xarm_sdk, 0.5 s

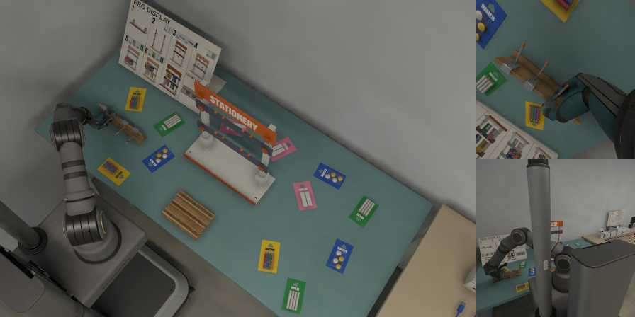R 458 344 830, 94 -17 -30, -31 0 -95, 12, tips 13 22 104, 13 57 105, 5 38 54. Base. Camera -53 -559 2453, 37 23 -90, 60 -80 4
arm.set_servo_cartesian([458.1, 344.3, 830.0, -107.7, -3.0, -99.1])
arm.set_gripper_position(129)
arm.move_thumb(13.0, 22.4, 104.3)
arm.move_index(13.0, 56.6, 105.0)
arm.move_middle(5.1, 37.8, 54.1)
base.move(0.0, 0.0, 0.0)

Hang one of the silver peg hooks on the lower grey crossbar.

arm.set_servo_cartesian([477.1, 272.3, 905.7, -107.8, -1.6, -87.9])
arm.set_gripper_position(0)
arm.move_thumb(13.2, 27.3, 103.3)
arm.move_index(13.4, 51.0, 103.6)
arm.move_middle(5.1, 37.8, 54.0)
base.move(-0.1, 0.2, 0.0)
